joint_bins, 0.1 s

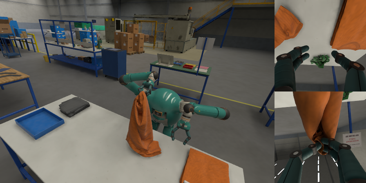R joints 158 55 -65 107 64 -100 -9, 519 -26 483, 95 6 -30, -4 100 6, 0, tips 0 -5 141, 12 9 145, -12 9 145. L joints 143 97 -85 120 97 -85 -36, 508 282 204, 43 -1 -90, 1 100 0, 60, tips 0 39 145, 12 -38 147, -12 -38 147. Torso joints 331. Base. Camera 1249 334 909, -78 -43 -45, -50 86 5

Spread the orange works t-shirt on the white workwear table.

131 130 129 123 124 129 122 0 128 128 128 128 128 128 128 128 128 128 128 128 128 128 128 128 122 128 128 128 128 128 128 128 128 128 128 128 128 128
